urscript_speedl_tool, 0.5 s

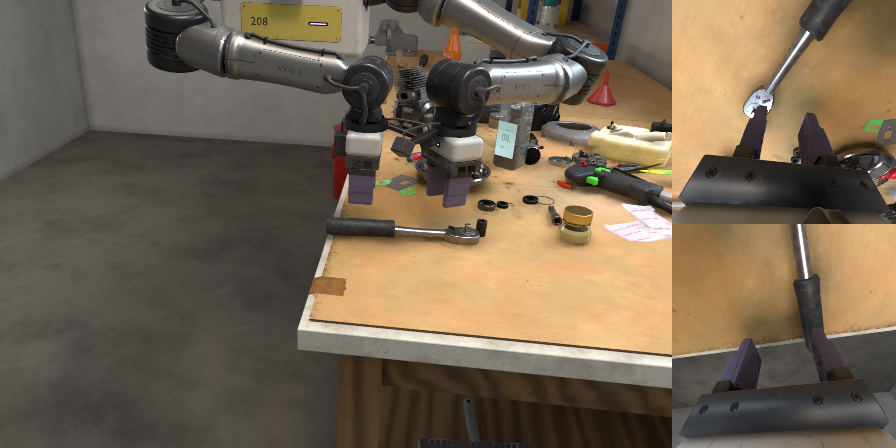R 55 378 947, 0 100 0, -11 0 -99, 62. L 190 375 929, 0 100 1, -38 0 92, 40. Camera 446, 1 42 91, 100 -3 0

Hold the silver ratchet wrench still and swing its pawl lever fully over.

speedl(in_tool([0.034, 0.064, 0.007, 0.00, 0.00, -0.13]), a=5) # right
rq_move(87) # right
speedl(in_tool([-0.008, -0.059, 0.007, 0.00, 0.00, -0.12]), a=5) # left
rq_move(147) # left
